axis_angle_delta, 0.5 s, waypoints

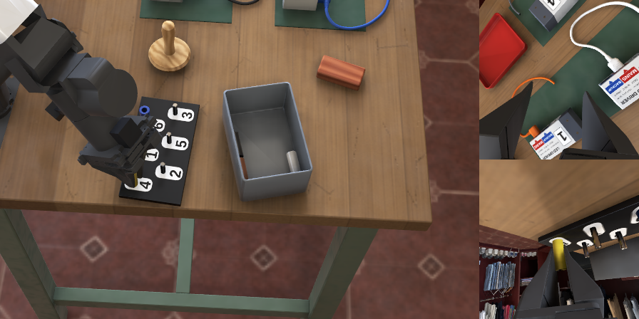R 297 -408 847, 57 -26 -78, 42 91 0, 15. L 324 302 920, 50 -9 -86, -70 -62 -34, 75. Camera 457 -899 1866, -1 47 -88, 99 12 5

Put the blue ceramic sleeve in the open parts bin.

right position: 0.0 0.0 -0.4; rotation: 0.43 0.90 0.08 0.1; gripper: 3.0
left position: 0.0 0.0 0.0
